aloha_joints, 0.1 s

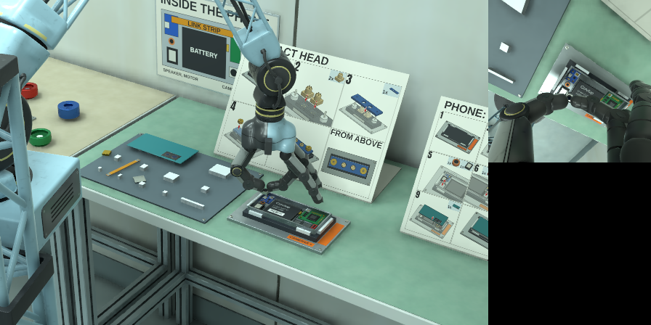R joints 21 46 -20 111 32 28 15, 550 -366 63, 1 0 -100, 20 -98 0, 3, tips 0 -15 158, 30 111 167, 0 11 160, -30 111 168. Torso joints 573. Camera -920 -647 975, 85 19 -49, 24 -97 3
[0.372, 0.795, -0.343, 1.943, 0.551, 0.490, 0.260, 0.02, 0.000, -0.015, 0.158, 0.030, 0.111, 0.167, 0.000, 0.011, 0.160, -0.030, 0.111, 0.168, 0.573]

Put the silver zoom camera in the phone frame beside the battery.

[0.451, 0.809, -0.340, 1.917, 0.539, 0.498, 0.201, 0.00, 0.000, -0.013, 0.157, 0.030, 0.110, 0.168, 0.000, 0.009, 0.158, -0.030, 0.110, 0.168, 0.573]
